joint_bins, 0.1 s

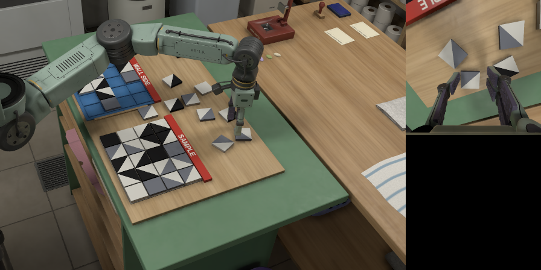R joints -24 104 91 67 -104 -95 -22, 839 -117 60, -1 0 -100, 38 93 -1, 56. Torso joints 618. Base. Camera 192 -1008 1081, 37 61 -70, 89 -45 8

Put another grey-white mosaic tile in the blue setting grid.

131 127 129 123 129 128 129 120 128 128 128 128
